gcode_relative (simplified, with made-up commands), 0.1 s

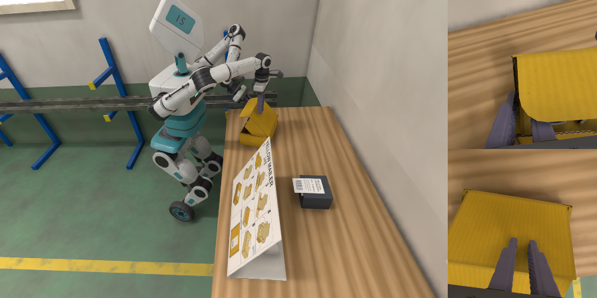R 497 -5 172, 0 0 -100, -4 -100 0, 18. L 466 120 96, 78 -2 -62, 0 -100 3, 18. Base. Camera 700 -1043 820, -29 70 -65, 94 33 -7

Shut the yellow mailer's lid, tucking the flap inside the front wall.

G4 P0
